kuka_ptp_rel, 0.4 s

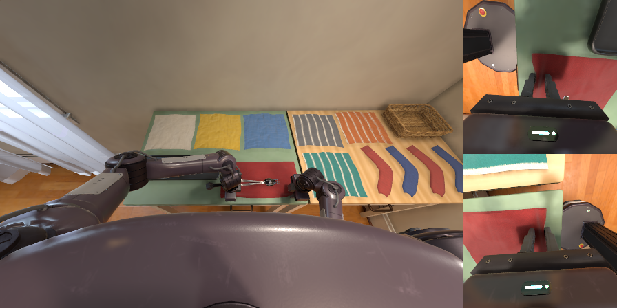R joints -17 3 20 100 -54 -79 -55, 327 -298 793, 1 0 -100, -100 -1 -1, 21. L joints 47 15 -93 84 -68 -39 63, 325 3 793, 0 0 -100, 100 1 0, 21. Torso joints 854. Base. Head 0 60. Camera 119 0 1548, 50 0 -87, 0 -100 0

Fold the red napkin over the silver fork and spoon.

R: PTP_REL {A1 1.07, A2 0.22, A3 -0.38, A4 -0.85, A5 0.25, A6 -0.40, A7 0.03}
R: GRIP(11.4)
L: PTP_REL {A1 0.38, A2 -0.29, A3 0.29, A4 -1.13, A5 -0.04, A6 0.76, A7 -0.89}
L: GRIP(11.3)
